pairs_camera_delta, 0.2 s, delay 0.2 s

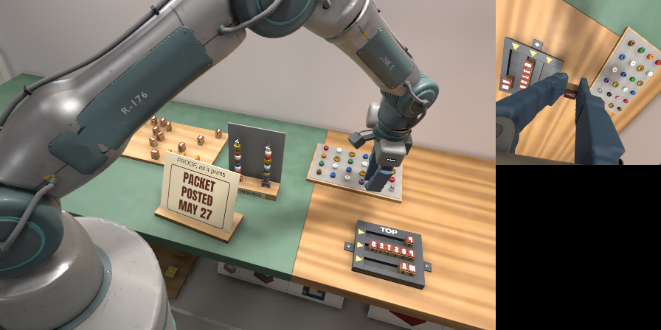R 292 31 823, -1 68 73, 17 -72 67, 19. Base. Camera 686, 2 -76 -65

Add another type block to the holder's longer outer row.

position x=+18 y=+101 z=-66 rotation rx=+0.6 ry=+5.3 rz=+3.8 grip=-3 | base forward=+0 left=+0 turn_left=+0.0
